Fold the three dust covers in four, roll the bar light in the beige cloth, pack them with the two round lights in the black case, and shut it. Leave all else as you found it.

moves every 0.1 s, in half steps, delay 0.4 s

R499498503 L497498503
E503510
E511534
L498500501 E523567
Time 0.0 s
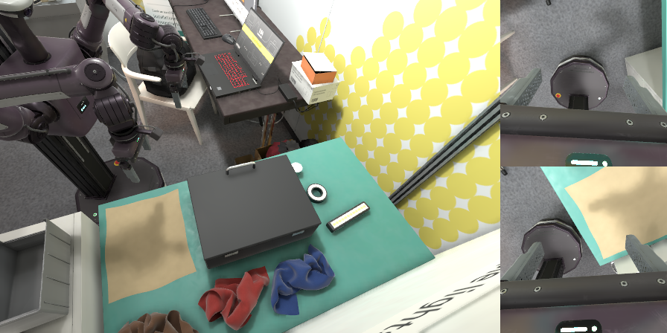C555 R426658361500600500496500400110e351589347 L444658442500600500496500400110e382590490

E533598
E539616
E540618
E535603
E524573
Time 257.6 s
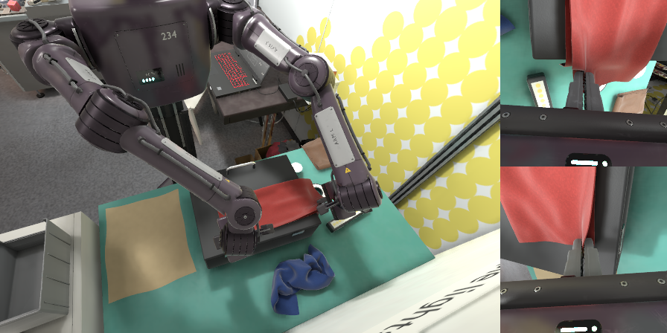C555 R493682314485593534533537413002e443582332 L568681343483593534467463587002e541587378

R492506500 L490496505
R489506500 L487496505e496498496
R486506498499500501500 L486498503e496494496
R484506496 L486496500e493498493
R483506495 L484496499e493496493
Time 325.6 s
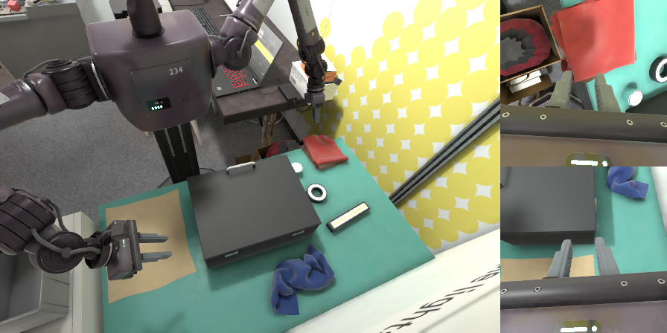C555 R459653297565571526537500407030e350595323 L581683444519593468496468405030e528554474

L487468447517528505500e513508501
L487470441519528504500e525514496
L487472435520530505500e539520490
L487474435519528506500e549526483
L488480445514522502500e546526483
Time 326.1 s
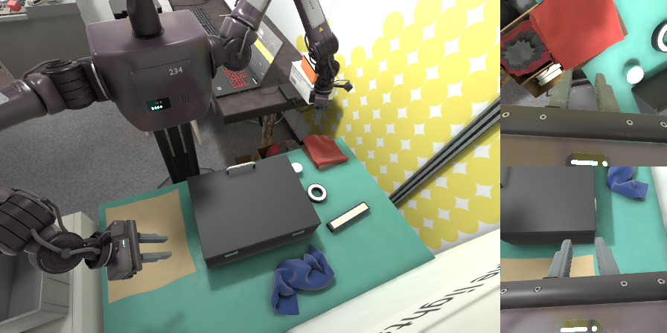C555 R459653297565571526537500407030e350595323 L578674432508598482471485406030e526549470

L489486462510516501500e538524486
L494492480e524516489
L496496496501502501500e510508493
L499498501
hold
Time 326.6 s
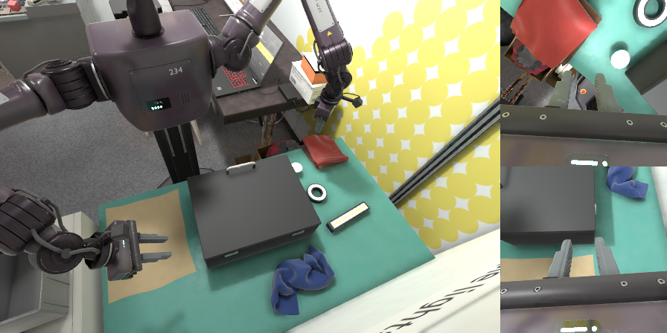C555 R459653297565571526537500407030e350595323 L575667415501600498448498415030e536555468

hold
Le515524517
Le524548533
Le527558536
Le526560530
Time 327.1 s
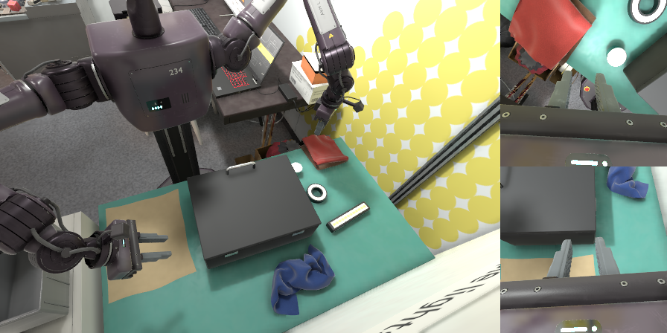C555 R459653297565571526537500407030e349595323 L575666412500600500445500417030e538557467

Le525560526
Le523562522
Le522562518
Le520558511
Le517554508
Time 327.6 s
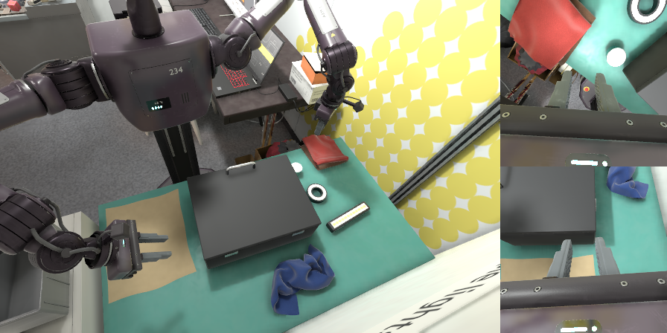C555 R459653298565571526537500407030e349595323 L575666412500600500445500417030e543568474

Le513538504
hold
hold
hold
hold
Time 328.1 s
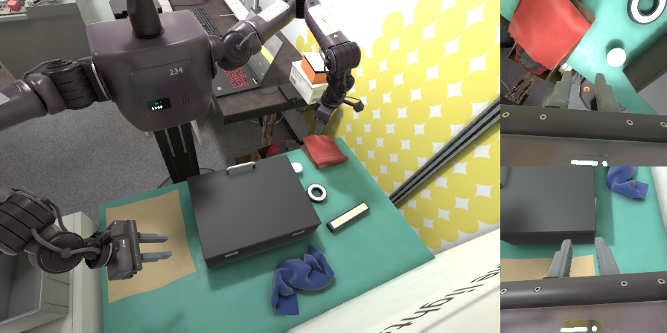C555 R459653297565571526537500407030e349595323 L575666412500600500445500417030e548584479

L497500500
L496504496497500503500e507516498
L494510489494502503500e508524500
L492514482493504504500e511526497
L489516476493504507500e517530488
L486520468492504509500e519536485
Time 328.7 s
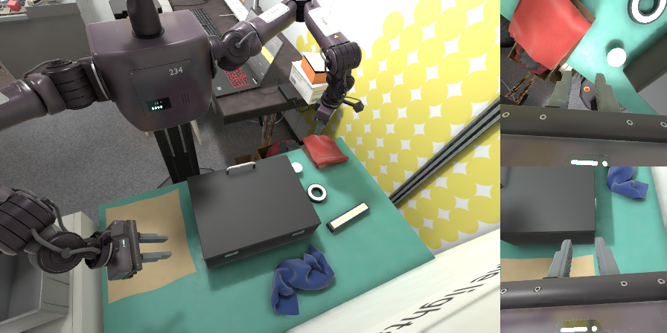C555 R459653297565571526537500407030e349595323 L575666412500600500445500417030e548586480

L485522461489506509500e518538487
L483522454488510510500e521540481
L481520447489512509500e525540474
L480518443489514506500e524534465
L478516438489516506500e526532461
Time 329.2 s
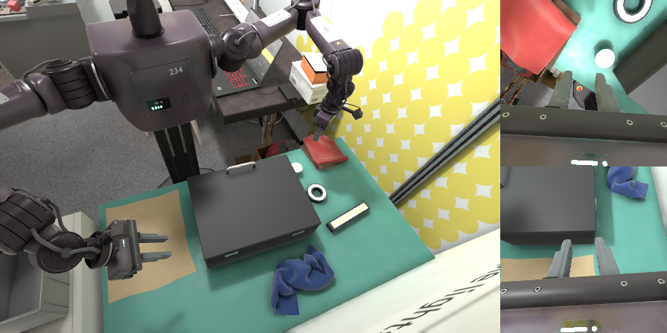C555 R459653297565571526537500407030e350595323 L572671406494600494442491419030e551593478

L479512434489516506500e527528454
L481508433492518503500
L482502434493520499500
Re503500500 L487498435493522496500e522504444
Re504500498 L492492438494520495500e519492444
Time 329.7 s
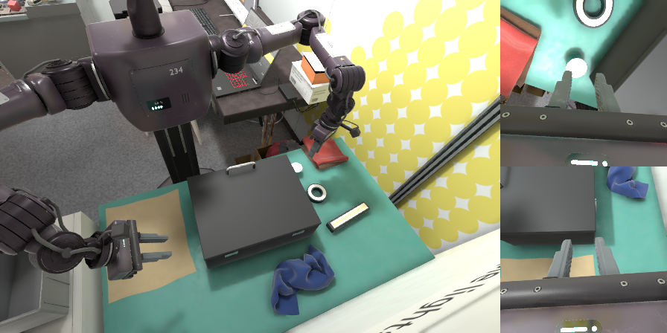C555 R459653297565571526537500407030e349595323 L568677390484598484434478428030e557603471

L498486438495520490500e518484440
Re504498498 L504482446497520486500e514478442
L510478454498518484500e508468447
L514474461498514484500e506468456
L517474467501512484500e504468457
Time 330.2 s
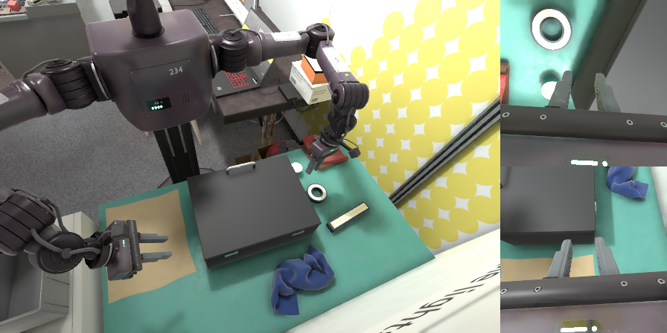C555 R459653297565571526537500407030e349595323 L564678372481596481422474443030e563605457

L522474474501512484500e500462459
L526470478501510484500e498462468
L524470484501506484500e496468475
L521474489500504486500e495468479
L518478492500504489500
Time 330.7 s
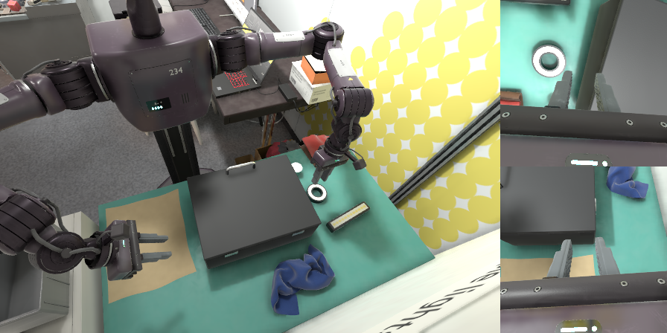C555 R459653297565571526537500407030e349594323 L568672359492598483411485457030e565598444

L514482494500504492500
L508490497501502496500
L503494500
hold
hold
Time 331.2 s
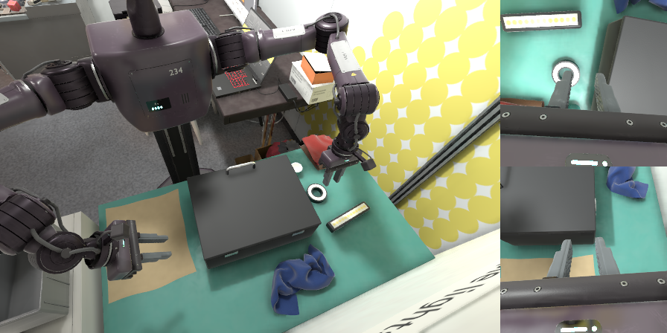C555 R459653297565571526537500407030e349594323 L575665354504599483407498463030e564589439

L497500483
L493504461501500499500e494478445
L491510439506500500500
L489514427
L488516425504500501500
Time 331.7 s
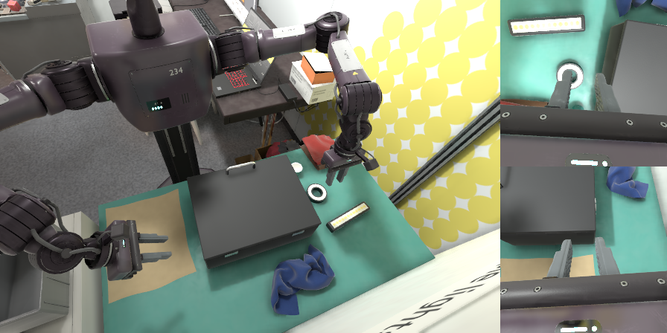C555 R459653297565571526537500407030e349595323 L576664354506599484407499464030e564589438

L489518432504500501500
L490520441504500501500
L490520447504500501500
L490522455504500501500
L490524464504498501500
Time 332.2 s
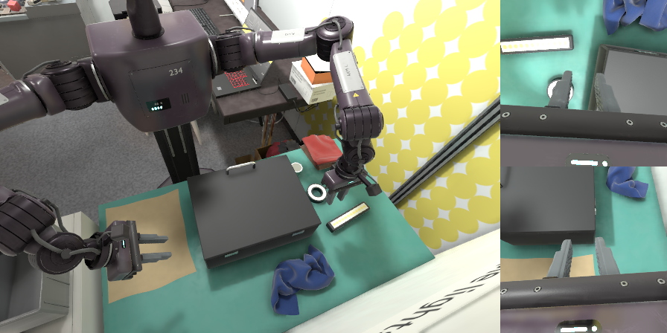C555 R459653297565571526537500407030e349595323 L574667337505599488407500464030e561584418

L492526473
L492528482501500501500
L492530485503500503500
L492532485504500501500e473518456
L493536488504500501500
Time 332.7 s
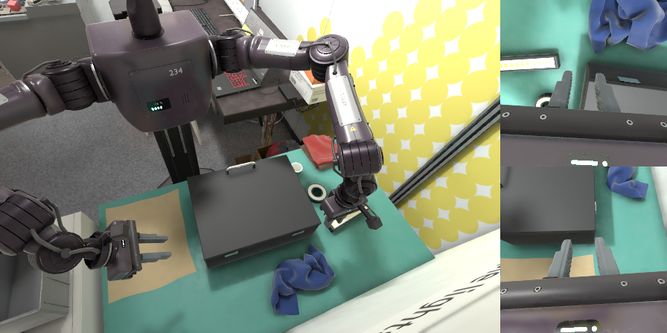C555 R459653297565571526537500407030e349595323 L572674322503600493407501463030e555587399

L493538490504500501500
L494542495
L496540496503500500500
L497534500
L497524503501500501500
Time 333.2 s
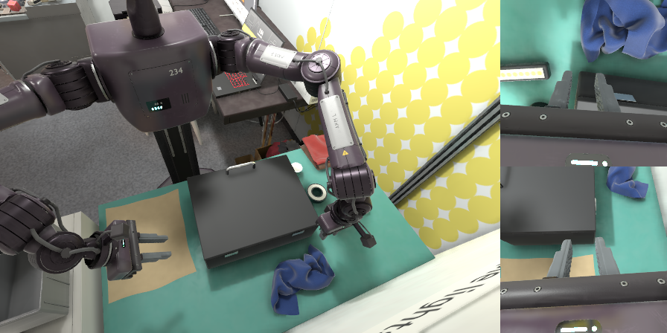C555 R458653297565571526537500407030e349595324 L570683317502600497407500463030e549592389

L499512504
hold
hold
hold
hold
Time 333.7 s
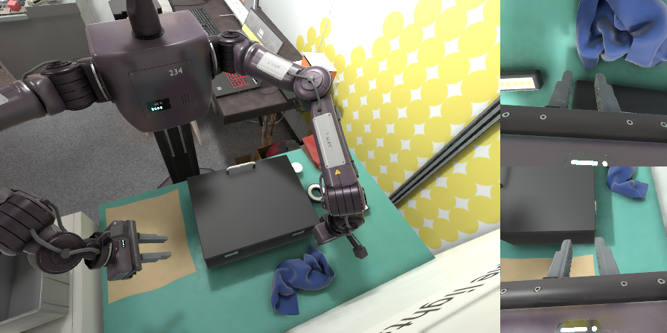C555 R458653297565571526537500407030e349595324 L569693315501600500407501463030e546599384

hold
L500498506
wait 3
L500498503500508500500
L500496503499518499500
L497494503497526497500
L496492502497532497500
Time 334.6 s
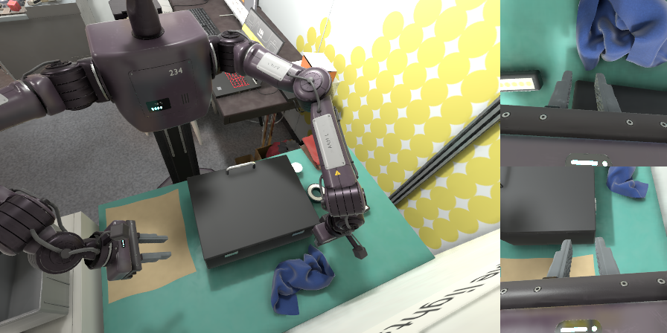C555 R458653297565571526537500407030e349595324 L569694315501600500407500463030e546599384

L497492500498534496500
L496492499500536497500e498508496
L494492497499536499500e501514499
L497494500497534497500e500500500
L496494499497536497500
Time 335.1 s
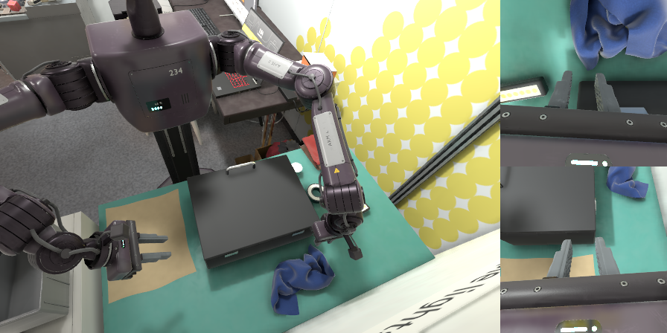C555 R459653297565571526537500407030e349595324 L569693315502600498402501481030e547597385

L494492497497536497500
L494492497498534496500e497508494
L494494497498536496500
L493496499499536499500
L493494496499534499500
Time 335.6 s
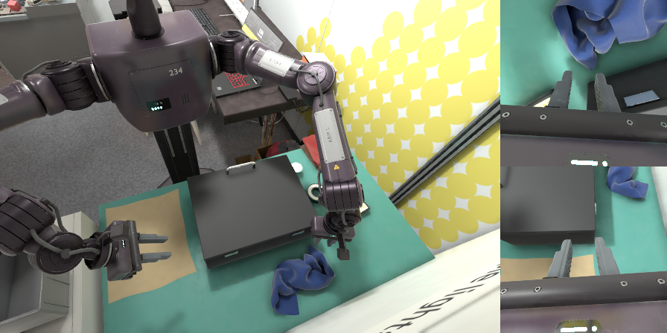C555 R459653297565571526537500407030e349594324 L568691314503600495401504516030e548596386

L493492496497534497500
L491494495497536497500e499504499
L493494496498536496500e496508493
L494496497498534496500e496498496
L493496496497534494500
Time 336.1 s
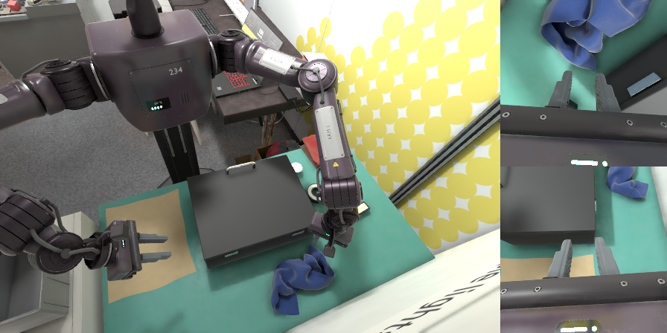C555 R459653297565571526537500407030e349594323 L566690312504600493413507548030e549595387

L491496495498534493500e494504492
L493494493497534492500e497506494
L493496493497534492500e496502493
L491494492498534490500
L490494490497536492500
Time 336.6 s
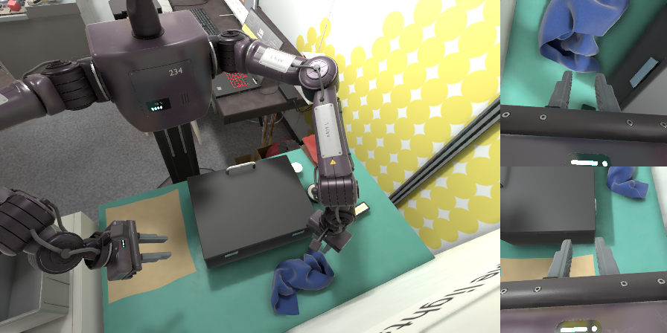C555 R458653297565571526537500407030e349595324 L564689310505599489435512575030e549594388

L488494492498536493500
L490494490498534493500
L488496489497534492500e497508494
L488496489497534492500e498510496
L490496490498534493500
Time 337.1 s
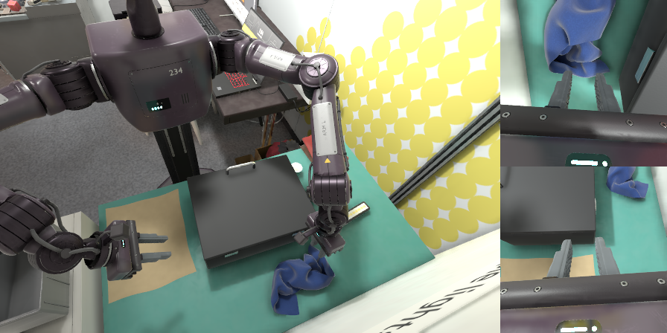C555 R458653297565571526537500407030e349594324 L562688307509598485465517592030e549593388

L490496488497534492500
L487496488497534492500
L487496488497534492500e497506494
L488498489497534492500e497510492
L490500490498534490500e494504492
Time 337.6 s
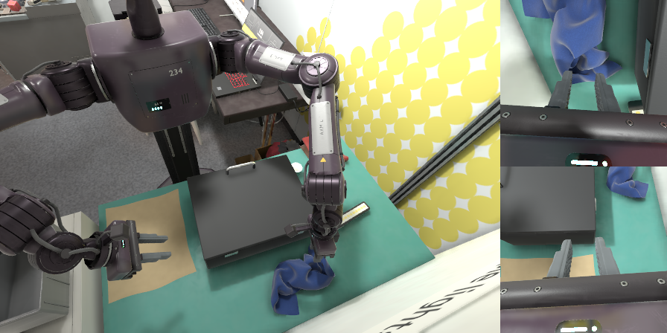C555 R458653297565571526537500407030e349595324 L559687303510597480498520598030e549592388

L490498488497534489500
L487498488497534489500
L487498488497534489500
L490498488495532487500
L490500488495532487500e500512497
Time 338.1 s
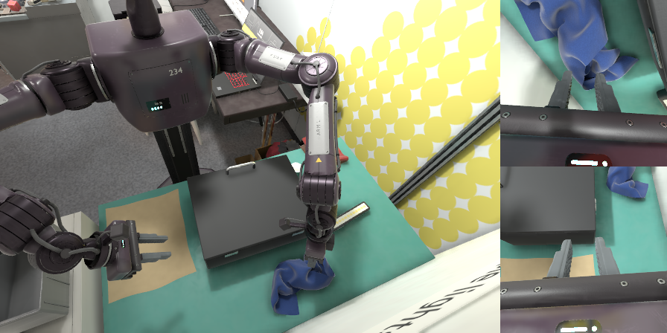C555 R458653297565571526537500407030e349594324 L556686299511596474532521592030e548592388

L488502489495532487500
L490504488495532487500
L488502486495534487500
L485502486497534486500e496508493
L487502485497532486500e498516496
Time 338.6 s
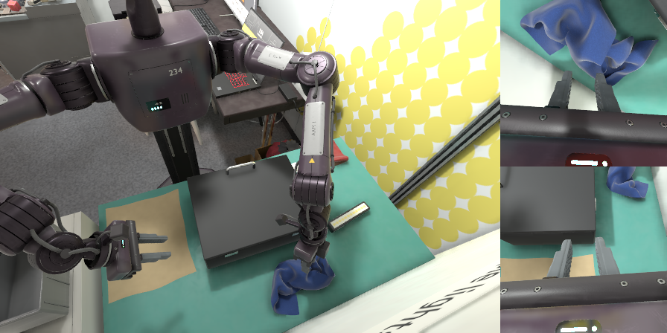C555 R458653297565571526537500407030e349595324 L553686295512594467563518576030e548592387

L487504485495532487500e497512494
L487506485495532487500
L488506483495532487500e494514489
L487506482495532487500e497520492
L487508482495528490500
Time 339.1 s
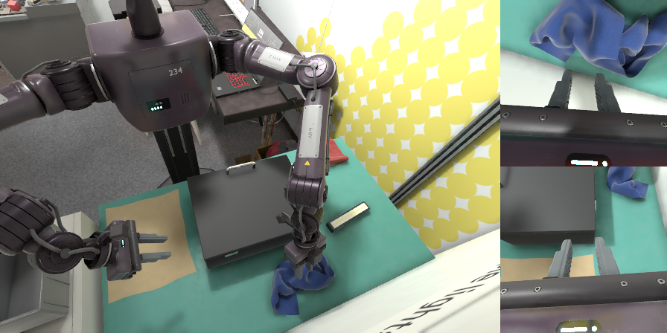C555 R458653297565571526537500407030e349595324 L549688290513591460585510551030e548593387

L487512479496524493500
L486522476493518496500
L488530472493512499500
L489540471493510499500
L488542469493510499500e481556477
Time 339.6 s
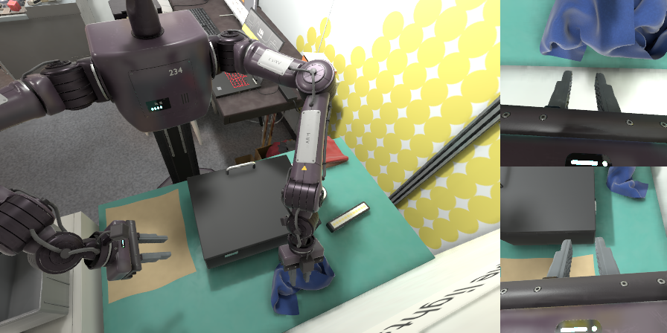C555 R458653297565571526537500407030e349594324 L546690285510588453597501523030e547595385

L491536475494508500500
L495526485497506500500
L497512494
hold
hold
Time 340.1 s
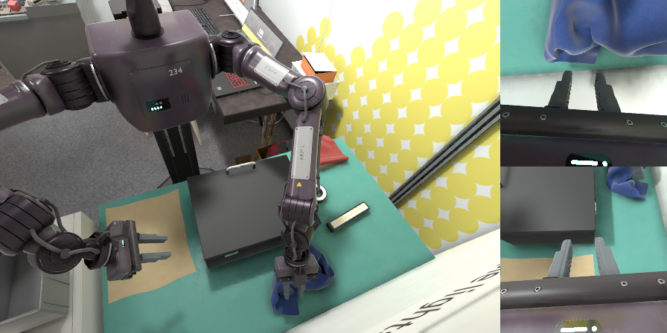C555 R458653297565571526537500407030e349594323 L542699276505585447600500510030e543605380

hold
hold
hold
L501502499
L501506496
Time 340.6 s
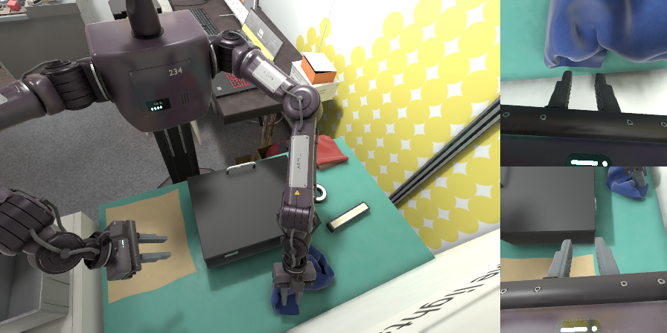C555 R458653297565571526537500407030e349594324 L541703274504584446600500507030e541608379

L500512494499500499500
L501514493
L503516491
L501516490
L500516492499498501500
L501514493
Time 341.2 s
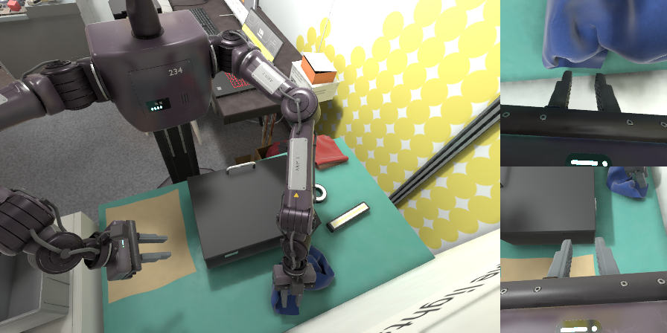C555 R458653297565571526537500407030e349594323 L541705272504584446600500507030e539610377

L503510494
L500508497
L500504500
hold
hold
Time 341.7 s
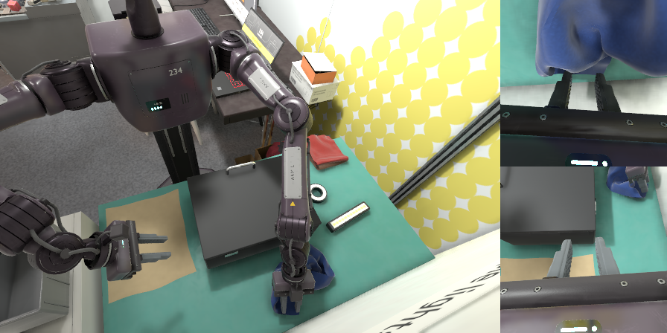C555 R458653297565571526537500407030e349594324 L542710269504584445600500508030e534616374

hold
hold
L500502503
L500504503
L499506504
L500508506
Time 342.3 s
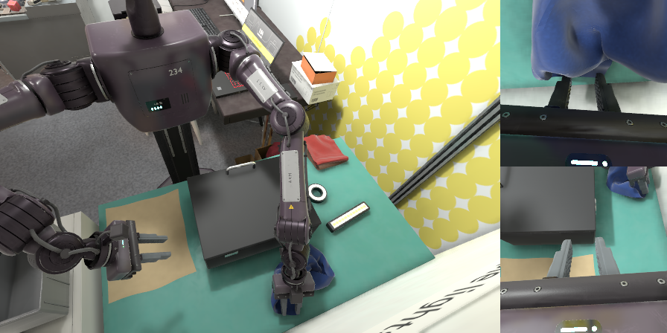C555 R458653297565571526537500407030e349594324 L542711268504584445600500508030e533617374

hold
hold
R501500501
L500508506501500499494
hold
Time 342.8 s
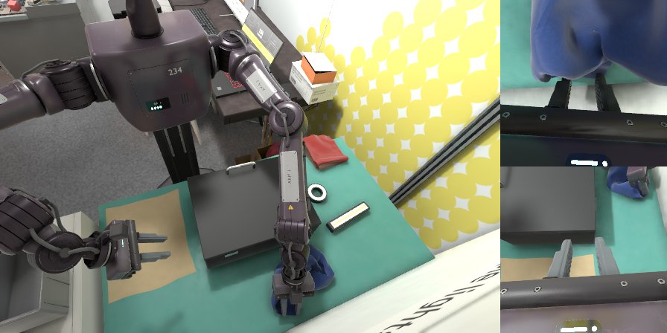C555 R458653297565571526537500407030e349594323 L542712268504583445600500508030e533618373

L500506506
hold
hold
hold
L500506506501500501495
hold
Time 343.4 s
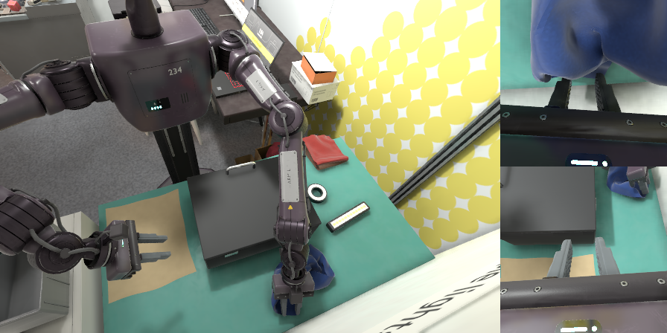C555 R458653297565571526537500407030e349594323 L542712268505583445600500508027e533618373

hold
hold
L500506506501500499495
hold
hold
hold
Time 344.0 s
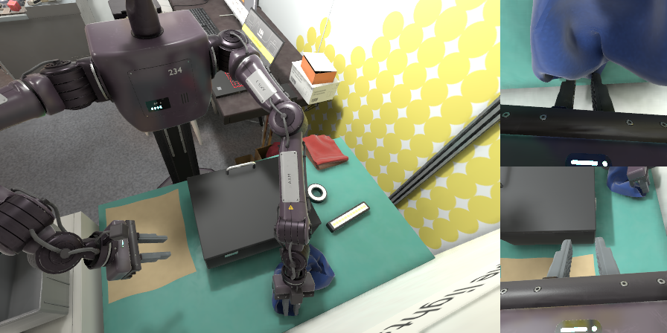C555 R458653297565571526537500407030e349594323 L542712268504583445600500508020e533618373

L499506507500500500495
hold
L500506506
hold
L500508506501500501497
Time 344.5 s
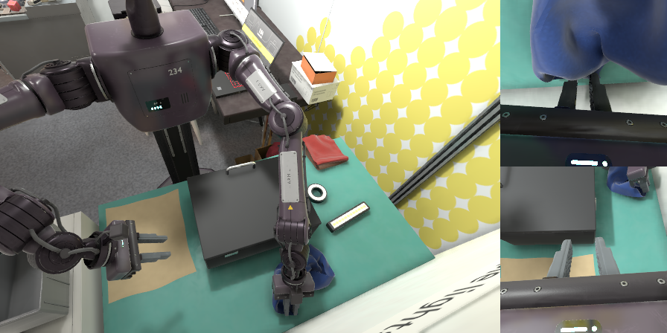C555 R458653297565571526537500407030e349594323 L542712268505583445600500508010e532618373

hold
L499506507
hold
L500508506501500499495
hold
hold
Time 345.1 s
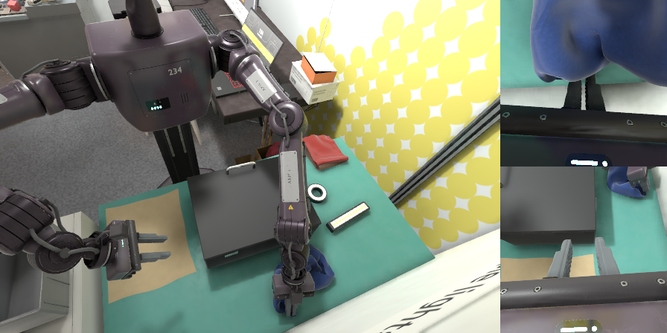C555 R458653297565571526537500407030e349594323 L542712268504583445600500508005e533618373

hold
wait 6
L499496507
L499490513
L499476513501502501500
L499464516
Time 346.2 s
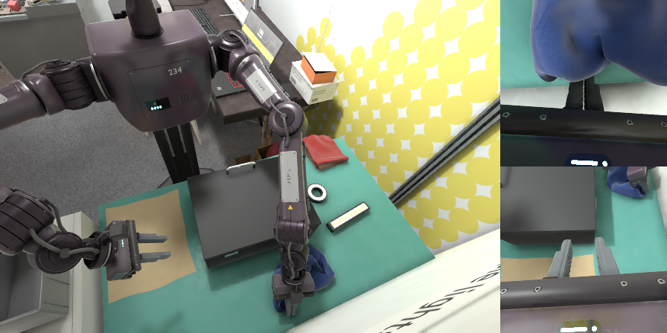C555 R458653297565571526537500407030e349594323 L542712268505583444600500508002e533618373

L498456517
L499456518503500500500
L499454518
L498452520
L499446521501500501500
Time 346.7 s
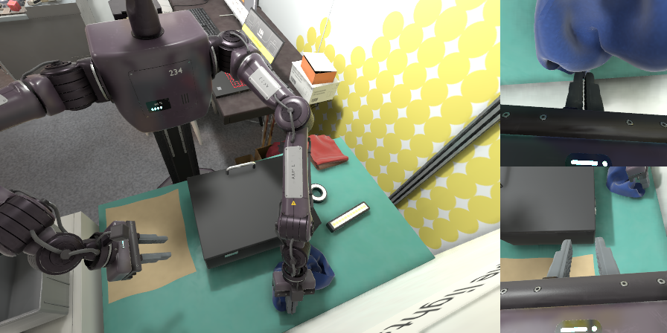C555 R458653297565571526537500407030e349594324 L542708270504584445600500507002e537613375

L501442523504502501500
L501440525
L499436527503500500500
L501434528
L501432528501500501500
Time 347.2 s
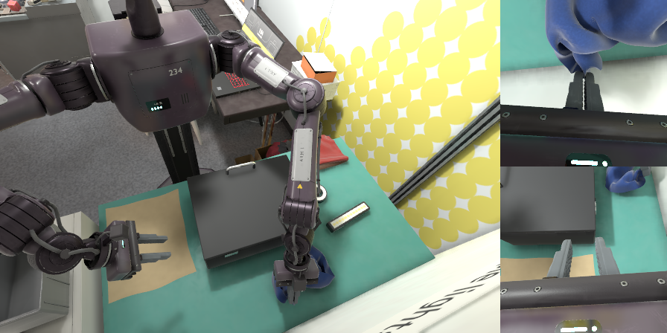C555 R458653297565571526537500407030e349594324 L541694274504584447600500507002e543603380

L499432527504500501500
L499432524e500460514
L498432523503500500500
L495432523
L496434521
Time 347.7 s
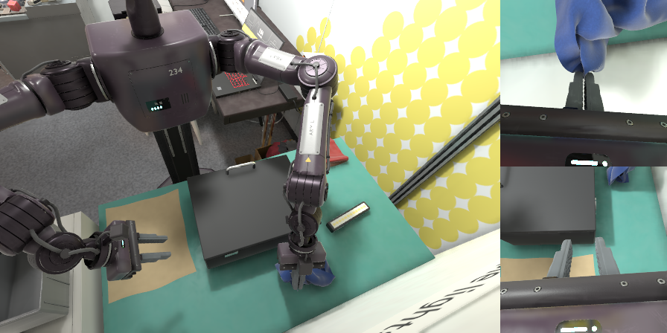C555 R458653297565571526537500407030e349594324 L541677281504586448600500507002e548592388

L495434520501500501500
L494434519
L495434517
L495434517
L495434517
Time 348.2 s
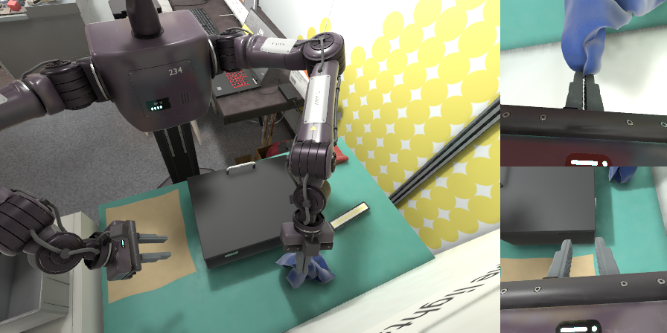C555 R458653297565571526537500407030e349594323 L541658287504587450600500507002e550582395

L493434516e486468509
L495434517
L495434517
L493434516
L493434516
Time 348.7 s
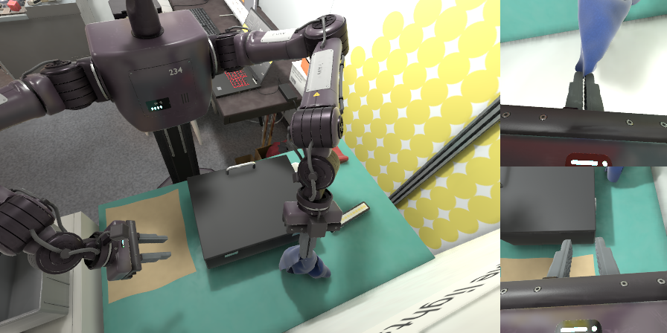C555 R458653297565571526537500407030e349594323 L539640291503587451600501507002e550574400

L496432516
L498432514
L495436514
L495448511
L497462509
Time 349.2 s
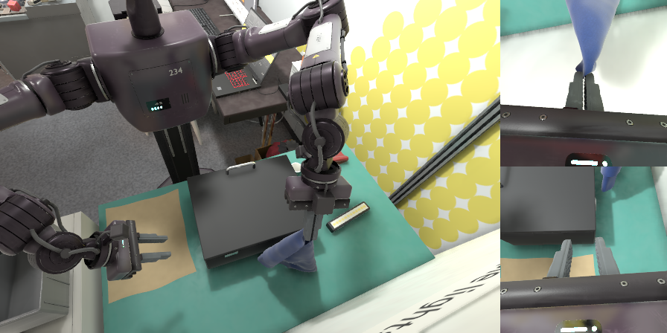C555 R458653297565571526537500407030e349595323 L538620295503587451600501507002e546564404

L500480506
hold
hold
hold
hold
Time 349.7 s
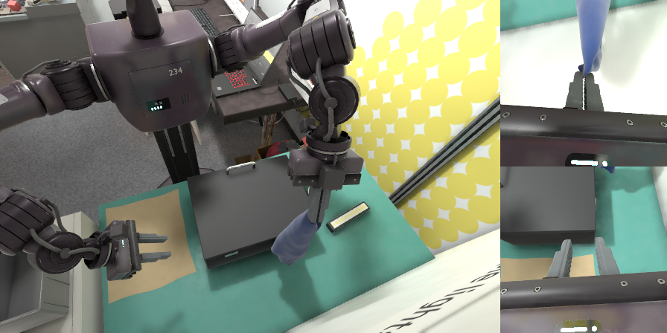C555 R458653297565571526537500407030e349595323 L536606298503587451600501507002e543560405

hold
hold
R500494503e503494497 L500494503e494492495
R500484503e503484497 L500484503e494482495
R500472503e504474496 L499472504e498474493
